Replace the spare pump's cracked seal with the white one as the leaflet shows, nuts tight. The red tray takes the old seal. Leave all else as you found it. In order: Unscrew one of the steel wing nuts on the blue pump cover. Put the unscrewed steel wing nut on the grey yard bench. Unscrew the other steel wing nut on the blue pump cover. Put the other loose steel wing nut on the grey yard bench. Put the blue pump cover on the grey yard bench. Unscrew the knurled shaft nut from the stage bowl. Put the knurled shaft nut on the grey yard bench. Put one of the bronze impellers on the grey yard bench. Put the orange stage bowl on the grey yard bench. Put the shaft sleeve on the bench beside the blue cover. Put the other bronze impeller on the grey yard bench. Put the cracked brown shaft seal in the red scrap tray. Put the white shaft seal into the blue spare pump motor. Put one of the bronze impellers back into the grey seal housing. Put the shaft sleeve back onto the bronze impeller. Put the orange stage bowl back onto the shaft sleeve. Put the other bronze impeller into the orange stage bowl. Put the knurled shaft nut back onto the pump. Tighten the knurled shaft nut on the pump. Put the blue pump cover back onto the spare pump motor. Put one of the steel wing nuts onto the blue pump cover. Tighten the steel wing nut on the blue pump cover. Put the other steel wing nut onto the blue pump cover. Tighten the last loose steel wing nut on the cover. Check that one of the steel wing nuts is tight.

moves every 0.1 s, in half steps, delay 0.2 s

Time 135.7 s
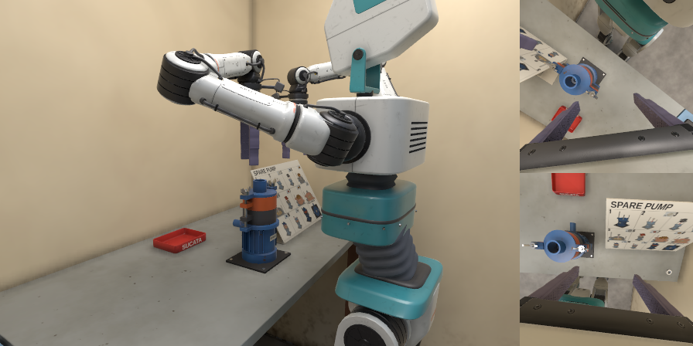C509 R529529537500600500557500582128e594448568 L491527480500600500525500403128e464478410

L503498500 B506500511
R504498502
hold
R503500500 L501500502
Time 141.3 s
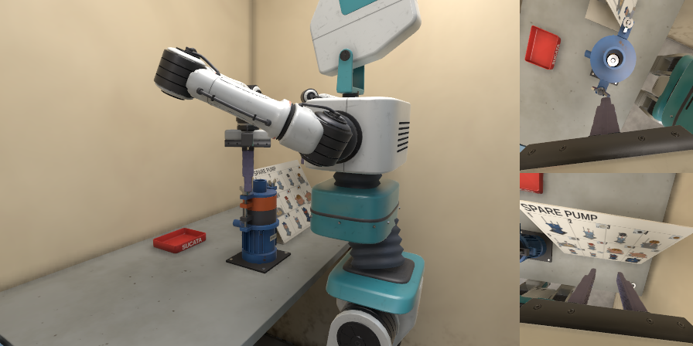C509 R552542591500600500552500585050e625493592 L498549490500600500600500496000e465475424

L457500555e502506527
L437500523e495508494
L431500492
L446500459
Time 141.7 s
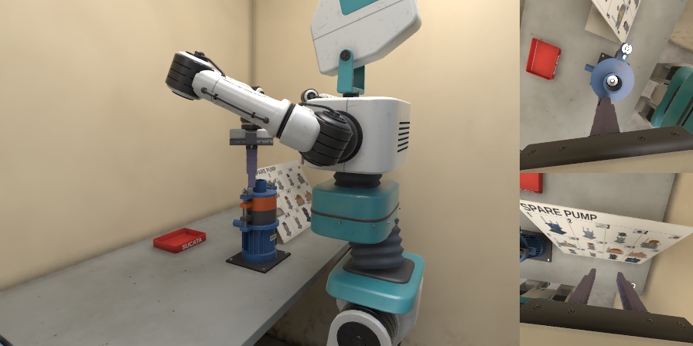C509 R552542591500600500552500585050e625493592 L493549501500600499600500496000e465476431

L471500439
L505500434
L536500442
L561498471
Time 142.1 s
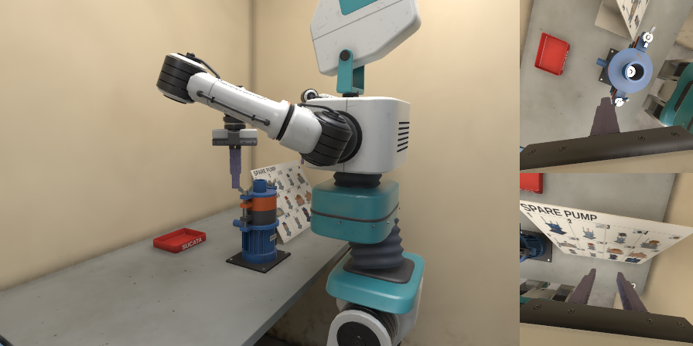C509 R552542591500600500552500585050e625493592 L485549490500600501600500496000e463478418

L568498501
L558498533e511478558
L537500558e513482570
L502500568
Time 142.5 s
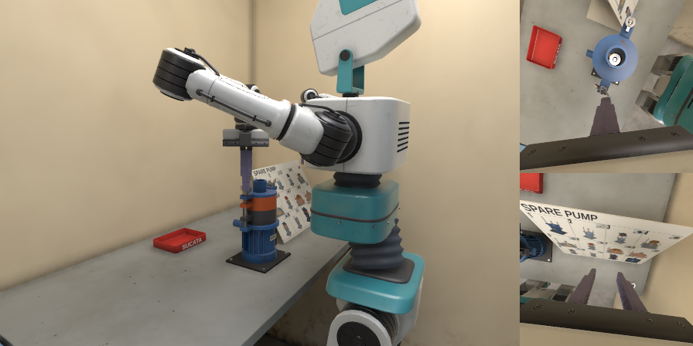C509 R552542591500600500552500585050e625493592 L496549488499600500600501496000e465474422

L471500562
L444500536
L433500506
L437500474
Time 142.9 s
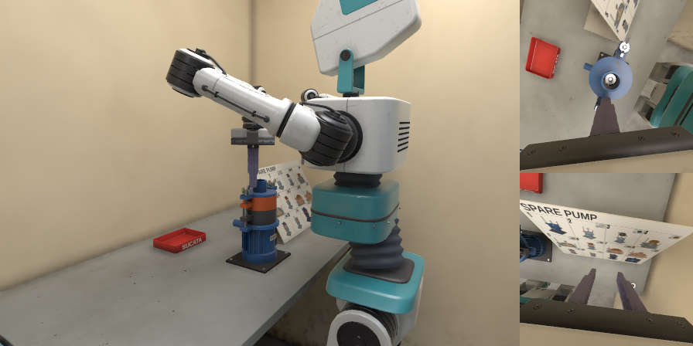C509 R552542591500600500552500585050e625493592 L493549501501600499600499496000e465475431

L459500446
L495500437
L521498444
L525486467
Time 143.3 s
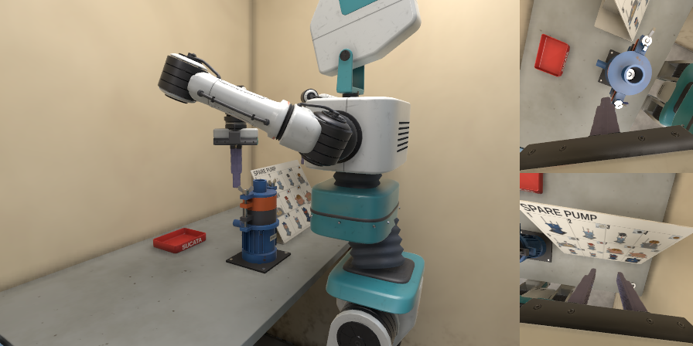C509 R552542591500600500552500585050e625493592 L485549492500600500600500496000e463478420

L512476493500500500540
L516482523e509480526
L526494541
L521498532
